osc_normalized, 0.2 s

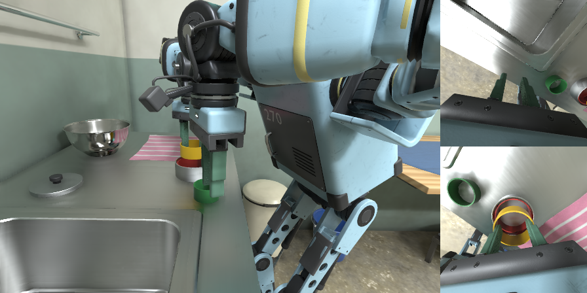R 371 -31 999, -1 0 -100, 63 -78 0, 50. L 413 269 1036, 0 1 -100, -1 -100 -1, 30. Base. Camera 516 580 1205, -33 -89 -32, -94 34 3

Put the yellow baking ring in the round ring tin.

[0.000, 0.000, 0.000, 0.000, 0.000, 0.000, 0.06, 0.000, 0.000, 0.000, 0.000, 0.000, 0.000, 0.45, 0.000, 0.000, 0.000]
